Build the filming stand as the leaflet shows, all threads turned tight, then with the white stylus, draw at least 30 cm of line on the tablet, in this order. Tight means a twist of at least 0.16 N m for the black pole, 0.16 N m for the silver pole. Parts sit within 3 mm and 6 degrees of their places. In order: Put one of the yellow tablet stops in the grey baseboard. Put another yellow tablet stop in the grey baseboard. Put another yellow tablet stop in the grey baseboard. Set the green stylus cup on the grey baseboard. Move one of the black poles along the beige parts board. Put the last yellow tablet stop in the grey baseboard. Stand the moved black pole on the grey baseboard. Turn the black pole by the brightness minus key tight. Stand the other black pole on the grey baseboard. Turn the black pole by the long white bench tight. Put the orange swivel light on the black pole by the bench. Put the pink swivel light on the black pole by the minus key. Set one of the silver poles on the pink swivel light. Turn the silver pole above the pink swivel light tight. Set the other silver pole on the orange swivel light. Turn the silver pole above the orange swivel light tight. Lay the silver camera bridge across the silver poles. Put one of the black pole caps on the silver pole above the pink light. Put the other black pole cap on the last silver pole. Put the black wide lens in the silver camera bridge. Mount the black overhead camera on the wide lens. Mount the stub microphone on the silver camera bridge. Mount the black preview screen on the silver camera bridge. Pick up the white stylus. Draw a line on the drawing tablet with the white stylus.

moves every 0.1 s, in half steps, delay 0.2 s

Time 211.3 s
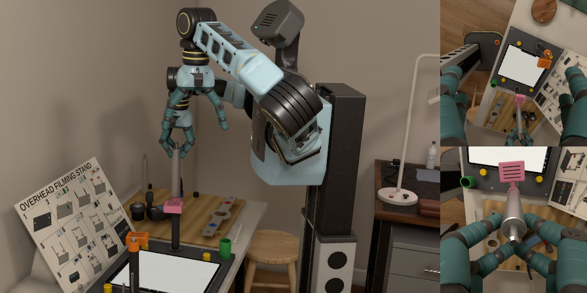C517 R475623630500600500403500524017t518484630i519517630m481506626r481496626e480583705 L490578544500600500401500489112t519566631i519434631m481434631r481566631e537554492

R516498485500636500500
R514498481499636498500
R511498481500636500500
R506498480498636501500
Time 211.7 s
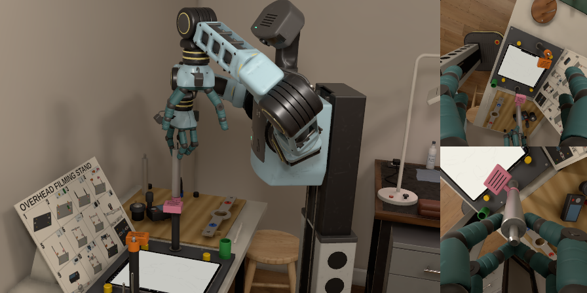C517 R478623628500600500451500587017t518484630i519517630m481505626r481496626e479579704 L490578544500600500401500489112t519566631i519434631m481434631r481566631e537554492

R502498480498636501500e495480482
R497498481498636501500e496478483
R493498481500636500500e496476483
R489498483500636500500
